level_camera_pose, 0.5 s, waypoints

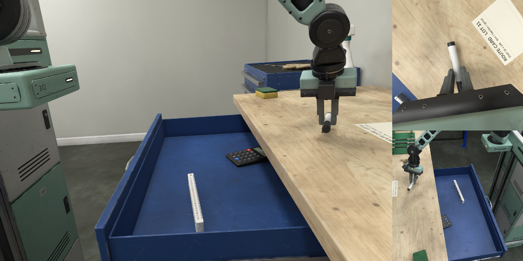R 306 198 651, 18 95 24, 89 -5 -46, 16. Camera 395, -2 30 95, 100 7 0
R577550413518595524589495454016

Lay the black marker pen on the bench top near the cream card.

R578552412519595524589495454000
